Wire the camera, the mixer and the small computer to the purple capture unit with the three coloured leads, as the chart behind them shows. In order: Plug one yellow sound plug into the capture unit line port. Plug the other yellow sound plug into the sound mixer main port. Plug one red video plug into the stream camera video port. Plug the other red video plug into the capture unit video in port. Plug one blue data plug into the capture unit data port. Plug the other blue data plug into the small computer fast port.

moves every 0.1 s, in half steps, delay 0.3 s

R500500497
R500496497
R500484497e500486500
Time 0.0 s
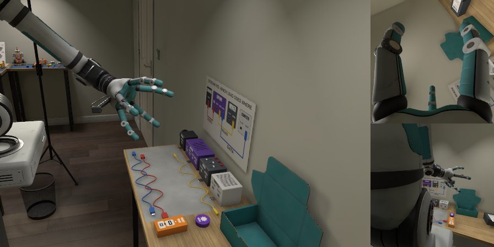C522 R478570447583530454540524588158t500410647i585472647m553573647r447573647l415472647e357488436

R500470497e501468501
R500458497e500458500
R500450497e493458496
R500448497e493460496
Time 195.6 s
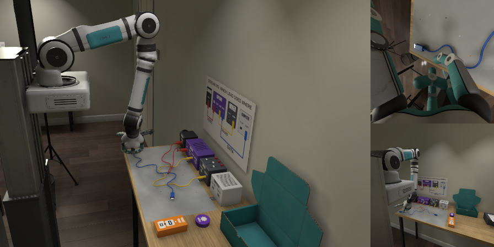C522 R441673579489586550457542420091t500376624i516495647m488483593r491513647l388464629e461518553

R486518557506482503500
R486518555506484503500
R490518544504486501500
R493518526503490500500
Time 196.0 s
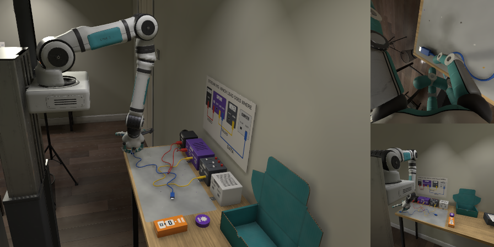C522 R439676589483584551465543417091t500376624i516495647m488483593r491513647l388464629e457522561

R495518512503496500500
R497516503
R499514499
R501508499i499501500
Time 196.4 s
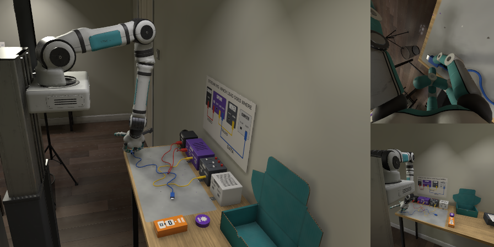C522 R438681596479583551471545415091t500376624i516495647m488483593r491513647l388464629e455527566

Ri500502500r501500500
R499502499i500504500r503501500
Ri502505500r504502500
Ri493507499r509495499
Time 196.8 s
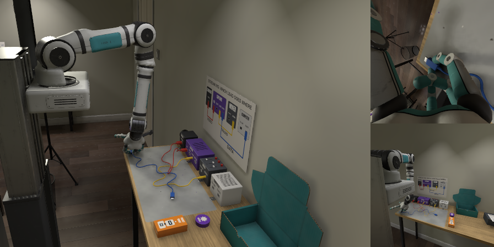C522 R438682596479583552471545416091t500376624i514494646m488483593r489512647l388464629e456529566

Ri485508491r512488491
hold
Rr512490490
Ri488509491r512492491
hold
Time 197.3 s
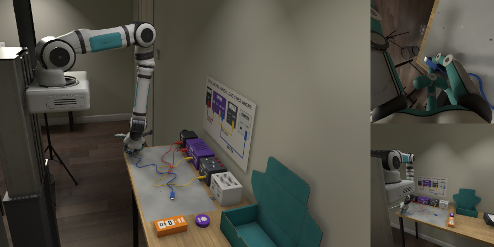C522 R438683596479583552471545416090t500376624i512493647m488483593r489510647l388464629e456529567

hold
hold
hold
hold
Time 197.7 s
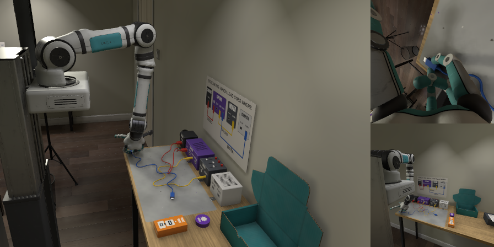C522 R438683596479583552471545416090t500376624i512493646m488483593r489510646l388464629e456529567

R499480499
R499464499
R499462499
R498472496
R500484497
hold
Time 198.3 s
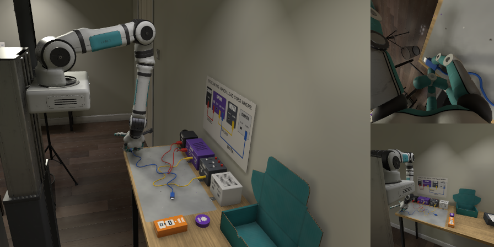C522 R437678596479583552471545416091t500376624i513494646m488483593r490511646l388464629e454523566

hold
hold
Ri485507490r510489492
Rr511488490
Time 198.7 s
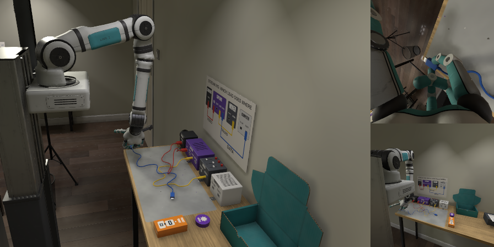C522 R438675596479583552471545416091t500376624i513494646m488483593r490511646l388464629e454522566

hold
hold
Rr513490491
hold
hold
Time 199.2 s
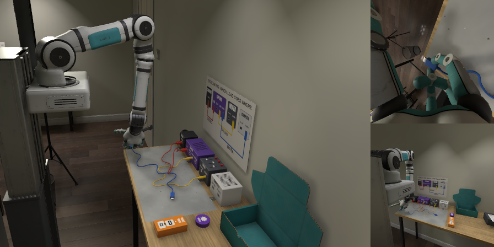C522 R438675596479583552471545416090t500376624i512493646m488483593r489509645l388464629e454522566

hold
hold
R510492495500508500500
R521486492500520500500
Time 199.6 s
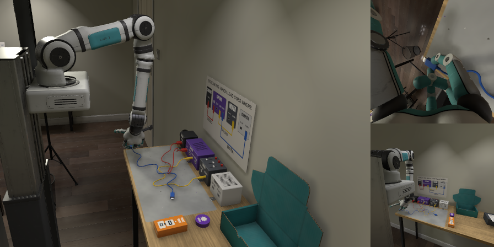C522 R438675596479583552471545416090t500376624i512493646m488483593r489510645l388464629e454522566

R530484487500528500500
R533482484500534500500
R537480485500536500500
R537480485499536499500
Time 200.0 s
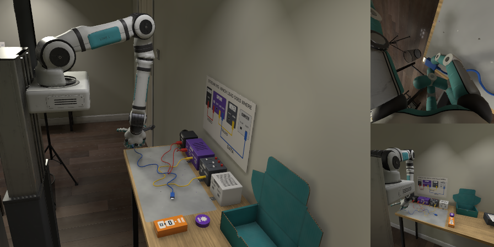C522 R443673594487583554458545421090t500376624i512493646m488483593r489510645l388464629e455520563

R539480484499538499500
R540480482500538500500
R540482482500536500500
R542484481499536499500
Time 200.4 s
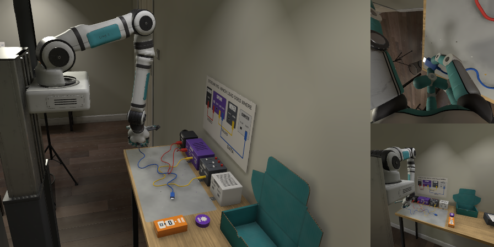C522 R451669592501583555440545434090t500376624i512493646m488483593r489510645l388464629e456515560

R543486479499538499500
R543488477500538500500
R544488475500536500500
R547488475499536499500
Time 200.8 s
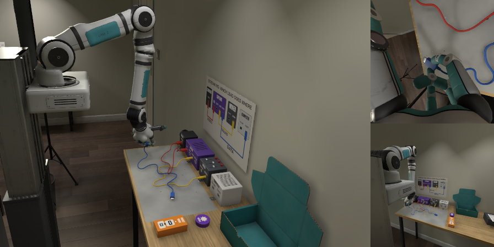C522 R461666588516584552423544453090t500376624i512493646m488483593r489510645l388464629e456512557

R548490473499536499500
R548494471499538499500
R549496469499538499500
R551498468499536499500
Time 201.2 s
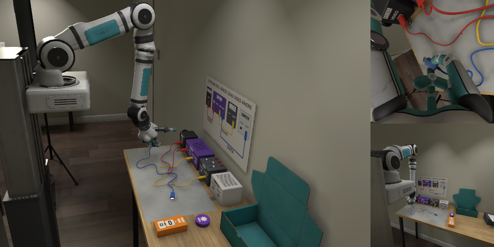C522 R472664582530584546413544476090t500376624i512493646m488483593r489510645l388464629e456510555

R553498465499536499500
R553500462499538499500
R553500462499538499500
R555502463499536499500
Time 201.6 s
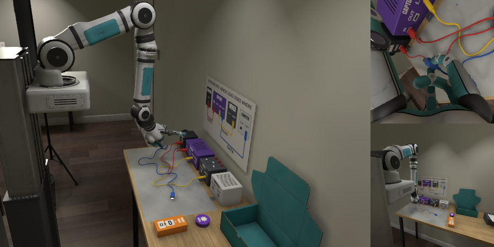C522 R483664575542584535410544501090t500376624i512493646m488483593r489510645l388464629e457509552

R556506462500536500500
R557514460500534500500
R552528463499522499500
R542540471499510499500
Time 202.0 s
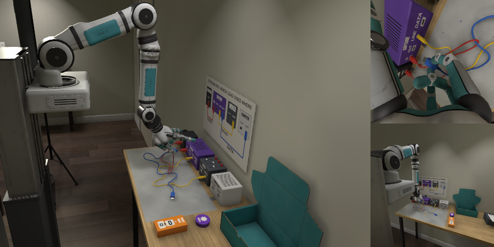C522 R496665566550584522414544526090t500376624i512493646m488483593r489510645l388464629e459511549

R535536483
R528524493
R520514499
R514506502
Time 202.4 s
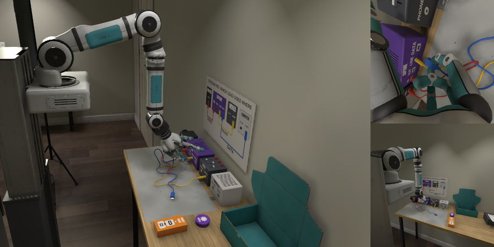C522 R506673560552584516417544535090t500376624i512493646m488483593r489510645l388464629e464518546

R510502501
R507500501
R503500500
R501500499
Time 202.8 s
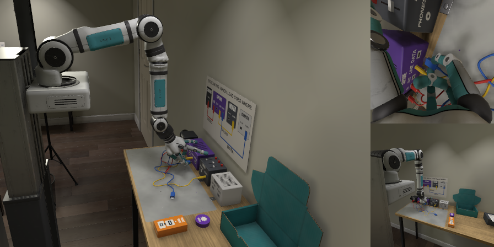C522 R510675560552584516417544535090t500376624i512493646m488483593r489510645l388464629e465521545

hold
hold
hold
hold
hold
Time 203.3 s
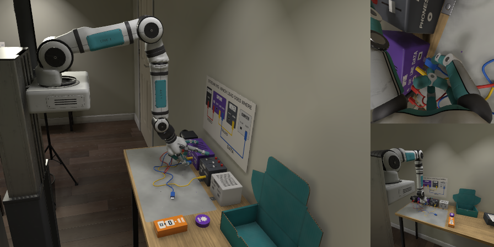C522 R511675560552584516417545535090t500376624i512493646m488483593r489510645l388464629e465522545

R507498501
R513500504500502500500
R513500504
R511498502
R506498503
hold
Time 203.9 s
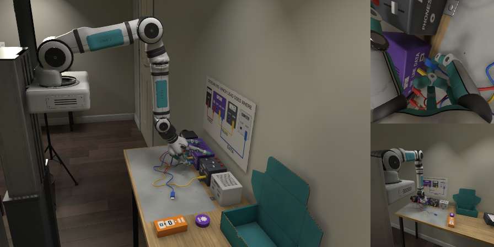C522 R513676561552584515418544536090t500376624i512493646m488483593r489510645l388464629e465522546

R500498497
R503496494
R506496497
R507496501
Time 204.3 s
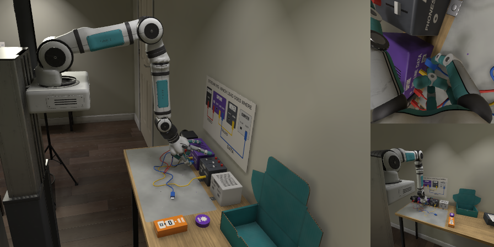C522 R514676562552584515418544535090t500376624i512493646m488483593r489510645l388464629e465522546

R509496502
R509496502
hold
hold
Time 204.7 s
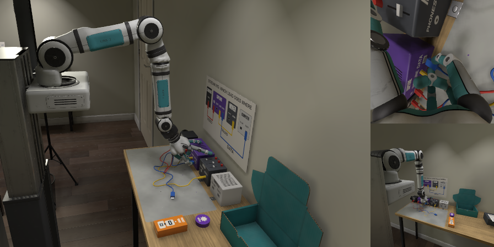C522 R515675562552584515418544535090t500376624i513494646m488483593r490511645l388464629e465522545

hold
R510498501
R513498504
R514500502
R514500502
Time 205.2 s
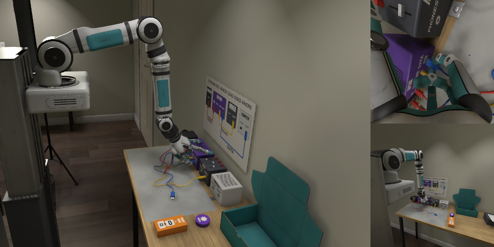C522 R515675562552584515417544535091t500376624i514495646m488483593r491512646l388464629e465522546

R514496502
R507494501
R506496500
R507502501
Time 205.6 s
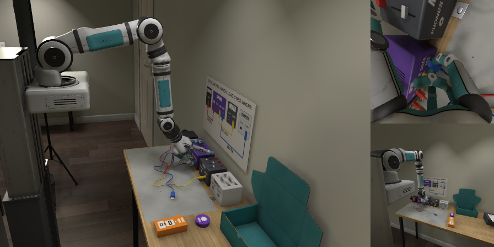C522 R517675562552584515418544535091t500376624i513495646m488483593r490512646l388464629e465523545

R507498504
R507492504
R510498501
R511504497
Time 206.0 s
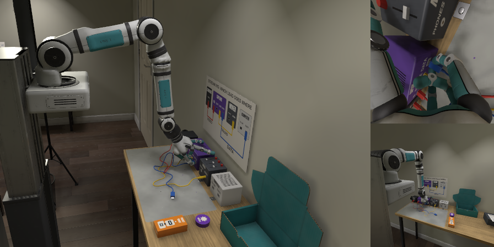C522 R517675563551584515417544535091t500376624i514496646m488483593r491512646l388464629e465523546

R511498499
R511492502
hold
R509500502
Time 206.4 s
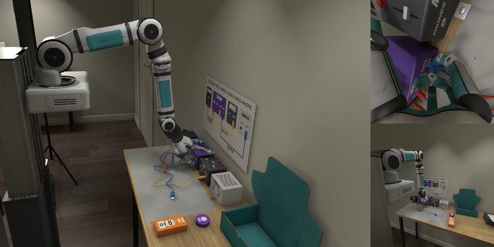C522 R518675563551585515417544535091t500376624i514496646m488483593r491513646l388464629e465523545

R507500501
R504498498
hold
hold
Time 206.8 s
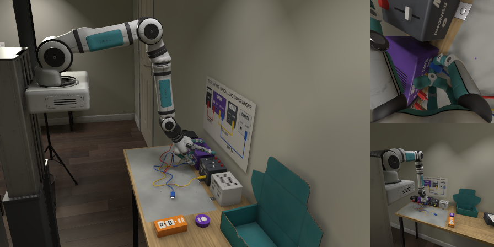C522 R518675563551584515417544535091t500376624i514497646m488483593r491513646l388464629e465523545

hold
Ri508498500r495506500
hold
Ri508497500r495506500
Ri508497500r495507500
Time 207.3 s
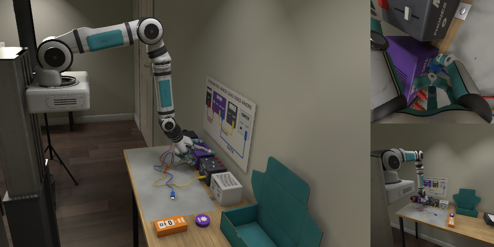C522 R518675563552584515417544535091t500376624i514496645m488483593r491514646l388464629e465523545

Ri503499500r494508501
Ri500500501r494509502
Rr495509505
Ri498500500r499505504
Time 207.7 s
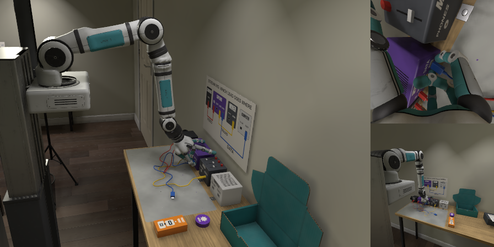C522 R519675563552584515418544535094t500376624i523493645m488483593r487517644l388464629e465523545

Rr503500502
Rr505498502
Rr506498501
Rr506498500
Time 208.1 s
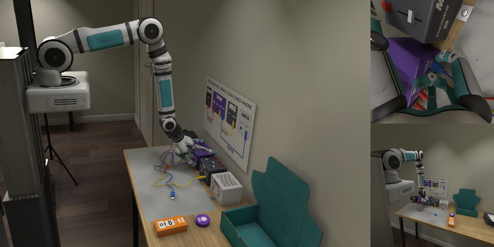C522 R519675563552584516418544536097t500376624i522493646m488483593r485519646l388464629e465523545

Rr503499498
R497498497r498501498
R486500495501500499500r492504500
R475502491r491503500
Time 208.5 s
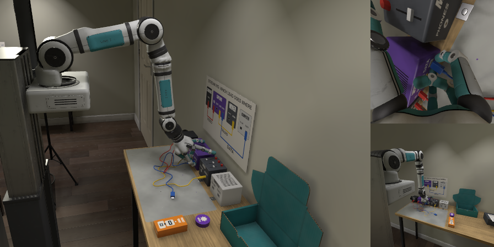C522 R519675563552584515418544535093t500376624i522493646m488483593r491517647l388464629e465523545

R471502490501498499500r491504500
R474502490503498497500r493507500
R480502493r498506501
R486502495r505505502
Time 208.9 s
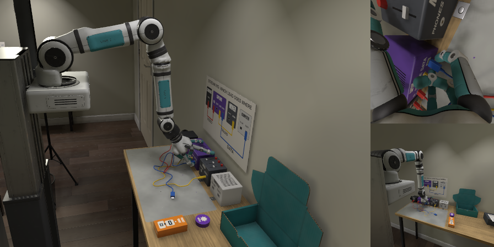C522 R515676562553583516418545535096t500376624i522493646m488483593r484517645l388464629e465523545

R491500495r512500501
Rr509498501
Ri500500501r503497501
Rr498497500
